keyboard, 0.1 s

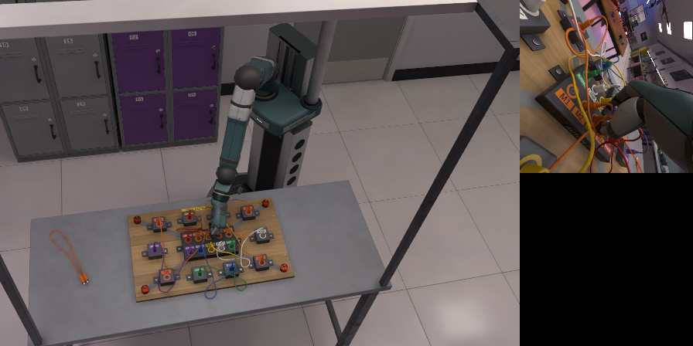R -9 1781 1163, -39 91 -13, 18 -6 -98, 9, tips 15 29 125, 15 63 125, 6 43 73. Base. Camera 1846, 8 77 63, 100 -10 0

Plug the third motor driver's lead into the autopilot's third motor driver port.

> d4 r19 w2 thumb 0 1 -1
